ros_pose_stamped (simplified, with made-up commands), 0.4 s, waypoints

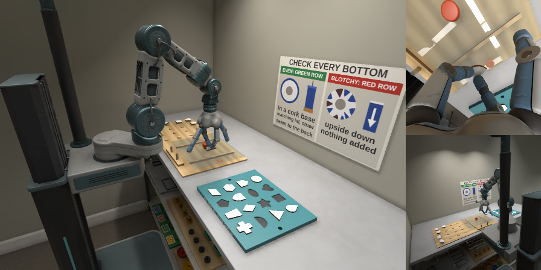R 462 -77 100, 0 0 -100, 14 -99 0, 5, tips 0 -11 157, 97 0 156, 0 13 157, -109 0 150. Base. Camera 25 -924 558, 39 83 -40, 90 -43 -1
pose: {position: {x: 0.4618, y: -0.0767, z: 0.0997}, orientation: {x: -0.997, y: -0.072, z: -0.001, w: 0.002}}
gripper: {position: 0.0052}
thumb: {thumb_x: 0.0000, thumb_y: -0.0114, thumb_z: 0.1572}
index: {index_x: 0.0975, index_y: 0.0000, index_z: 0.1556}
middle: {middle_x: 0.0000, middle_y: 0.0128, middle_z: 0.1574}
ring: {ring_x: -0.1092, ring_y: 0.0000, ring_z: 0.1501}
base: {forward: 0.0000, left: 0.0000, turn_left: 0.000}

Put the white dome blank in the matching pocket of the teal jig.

pose: {position: {x: 0.4501, y: -0.2242, z: 0.0943}, orientation: {x: -0.974, y: 0.228, z: 0.001, w: -0.002}}
gripper: {position: 0.0000}
thumb: {thumb_x: 0.0000, thumb_y: -0.0022, thumb_z: 0.1523}
index: {index_x: 0.0976, index_y: 0.0000, index_z: 0.1556}
middle: {middle_x: 0.0000, middle_y: -0.0023, middle_z: 0.1493}
ring: {ring_x: -0.1096, ring_y: 0.0000, ring_z: 0.1499}
